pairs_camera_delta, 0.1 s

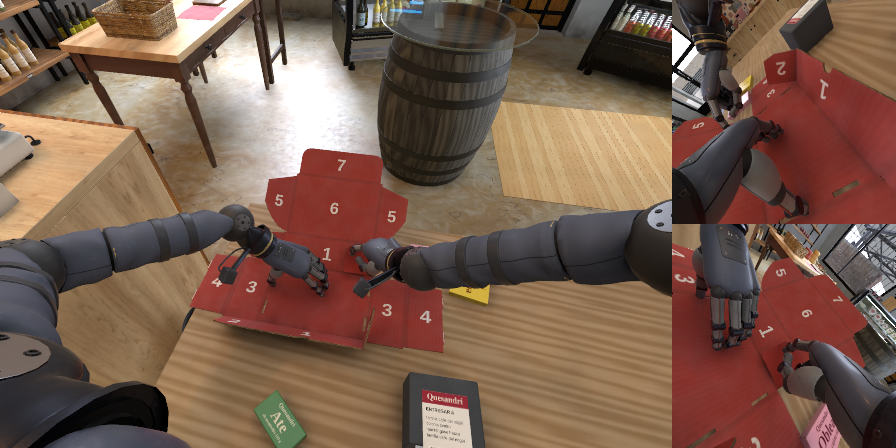R 79 113 755, -4 58 82, -41 -75 51, 0, tips 32 78 94, 30 111 120, 5 40 64, -10 37 59, -22 38 55. L -90 146 766, 3 64 77, -98 -12 15, 96, tips 16 13 122, 21 -106 124, 4 -107 125, -13 -107 122, -28 -104 102. Base. Head 20 50. Camera 1494, 0 -65 -76

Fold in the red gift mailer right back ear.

R: position x=+15 y=+1 z=-12 rotation rx=+0.2 ry=-3.8 rz=-4.2 thumb thumb_x=+0 thumb_y=+0 thumb_z=+0 index index_x=+0 index_y=+0 index_z=+0 middle middle_x=+0 middle_y=+0 middle_z=+0 ring ring_x=+0 ring_y=+0 ring_z=+0 little little_x=+1 little_y=-1 little_z=+0 | L: position x=-3 y=+13 z=+12 rotation rx=-0.7 ry=-0.3 rz=+1.2 grip=-7 thumb thumb_x=-3 thumb_y=-7 thumb_z=+1 index index_x=+0 index_y=-1 index_z=+0 middle middle_x=+1 middle_y=+10 middle_z=+2 | base forward=+0 left=+0 turn_left=+0.0
